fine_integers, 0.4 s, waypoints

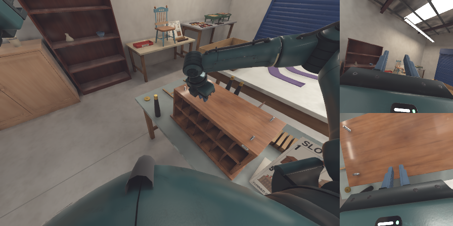R 488 -245 301, 20 -44 -87, -91 -42 0, 16. L 521 260 667, 89 -9 46, -10 -100 0, 42. Base. Head -11 47. Camera 107 -15 645, 67 -13 -73, -18 -98 0
48768,-24483,30143,23667,-15026,6115,1623,52064,25996,66720,15955,-824,26103,4190,0,0,0,-1853,8244

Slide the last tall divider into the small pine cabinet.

49753,-38957,30342,23826,-15089,5820,1623,52090,25996,66714,15966,-812,26103,4190,-20,-11,1,-1859,8243
